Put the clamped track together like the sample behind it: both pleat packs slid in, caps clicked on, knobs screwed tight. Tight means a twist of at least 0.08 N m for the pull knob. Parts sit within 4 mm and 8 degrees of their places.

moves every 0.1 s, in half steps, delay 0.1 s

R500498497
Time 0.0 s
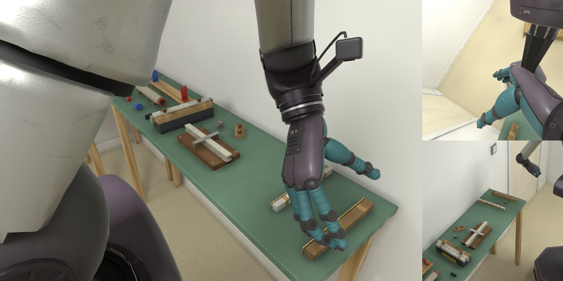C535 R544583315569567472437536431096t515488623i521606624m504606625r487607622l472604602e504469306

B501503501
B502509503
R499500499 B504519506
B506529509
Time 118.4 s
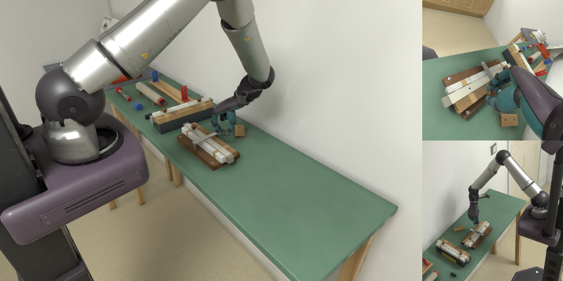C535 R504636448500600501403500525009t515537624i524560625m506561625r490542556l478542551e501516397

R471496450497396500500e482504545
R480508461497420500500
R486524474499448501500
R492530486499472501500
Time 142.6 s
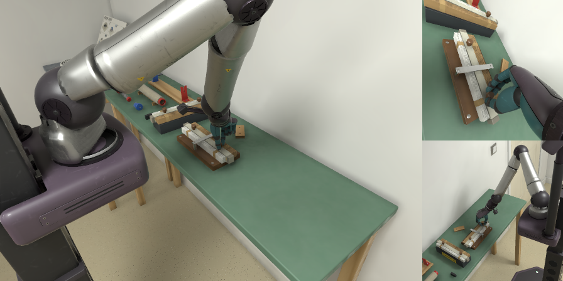C535 R500641441499600501540500592009t514533625i524557625m506558625r490542556l478542551e510521364

R500498497499644499500e519546598
R500498497497646497500
R497498497497646497500e510562612
R497498497497646497500
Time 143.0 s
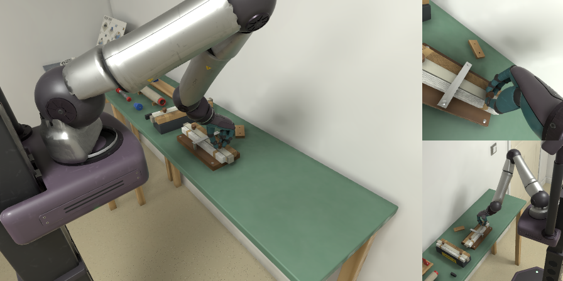C535 R500641441499600501594501535009t515533625i524557625m506558625r490542556l478542551e512528379

R497500497497644500500
R497498497497644500500e504566571
R497498497497646500500
R497498497497646500500
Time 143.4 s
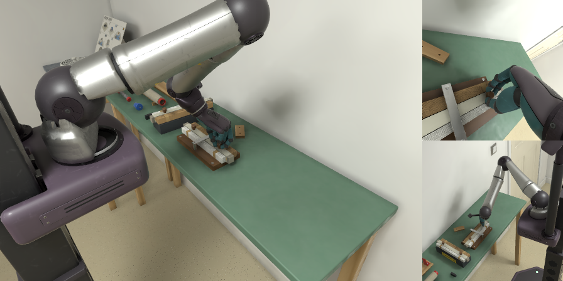C535 R500641441500600501590500457009t515533625i524557625m506558625r490542556l478542551e513538391

R499498499497646500500
R499498499499646501500e510558507
R499500499500646500500
R499500499500646500500
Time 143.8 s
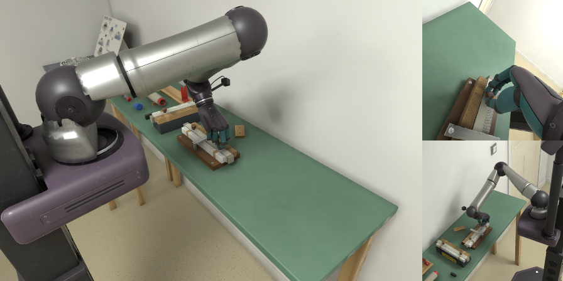C535 R500641441500600500532500405009t515533625i524557625m506557625r490542556l478542551e514547394

R499500499500646500500e518544461
R499500499501646501500
R499498499501646501500t502519493m500494497r500501500
R499500499501648501500e520530408
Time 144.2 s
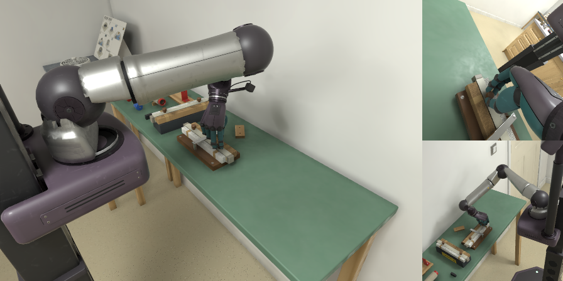C535 R500641441501600500455500411009t514532625i524556625m506557625r490542556l478542551e517553386

R499498499501648501500
R499498499501648501500
R500498500501646501500
R500498500501640501500
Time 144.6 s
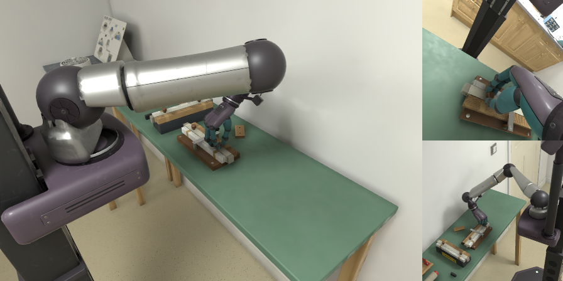C535 R500641440501600499404500471009t513532624i524556625m506558625r490543556l478542551e519555369

R500498500501602501500
R500498500503560500500t505519494
R500498500503526500500
hold
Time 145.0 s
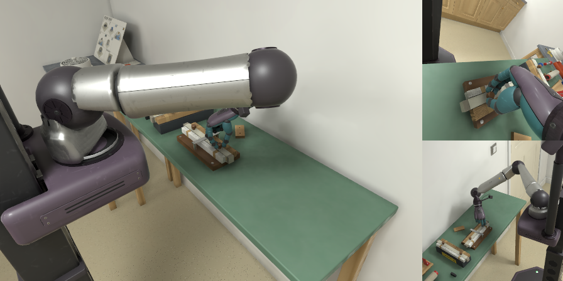C535 R500641440500600499403500523009t512533624i524556625m506559625r490543556l478542551e519554358

hold
Rt507519494
Rt503510498i499496499m500496499
Rt499500500i500499500m500499500
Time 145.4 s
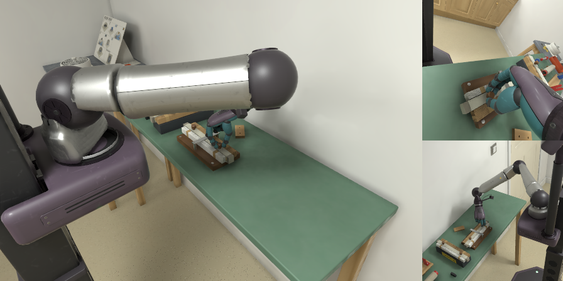C535 R500641440499600499403500526009t513533624i524556625m506559625r490543556l478542551e519554357

Rt500498500i500502500m500502500
Rt500496500i500504500m500504500
Rt501494500i500510500m500508500r500499502l500499501
Rt502495500m500507500r500500504l500500503
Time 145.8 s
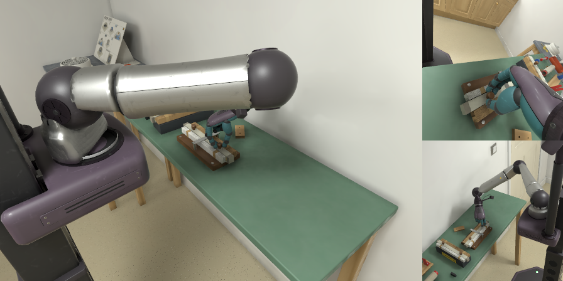C535 R500641440499600500403500526016t512529625i524559625m506562625r490543556l478542551e519553357

Rt502498500m500504500r500499504l500499504
Rt502501500r500497504l501497504
Rr500498504l501498505
Rr500498504
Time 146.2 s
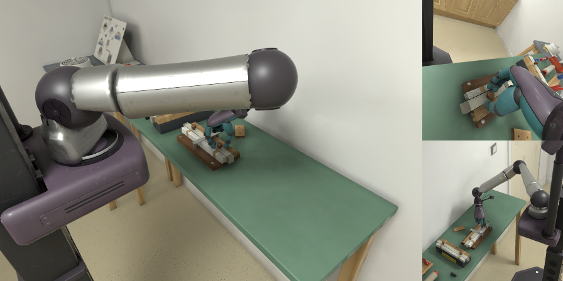C535 R500641440500600500403500526025t514526625i524566625m506567626r490540561l478539556e519554357

R499500499500492500500r500500502
R499500499500476500500r500500502l500500502
R499500499500448500500
R497500500500412500500r500500502
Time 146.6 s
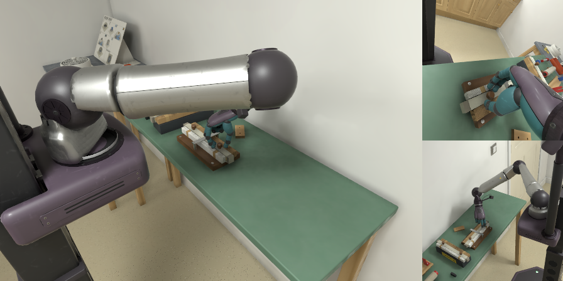C535 R500641440500600500402500519025t515527625i524566625m506567626r490540565l478539559e519554360

R497498500500382500500e502514606
R497498500500366500500
R497498500500360500500
R499498501499358499500
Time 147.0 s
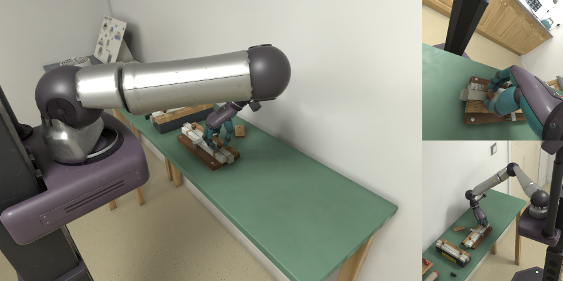C535 R500641440500600501409500459025t515527625i524567625m506567626r490540566l478539560e519555376

R500498500499356499500
R500498500499356499500
R499498499497356500500e479470567
R499496499499356499500
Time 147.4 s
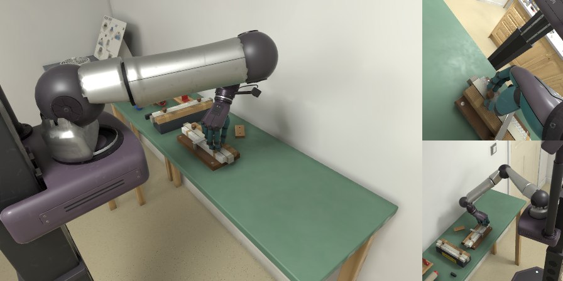C535 R500642441500600501465501406025t515527625i524567625m506567626r490540566l478539560e516551390

R499496499499356499500e484466535
R499496499499356499500
R499498499499358499500
R499498499499358499500
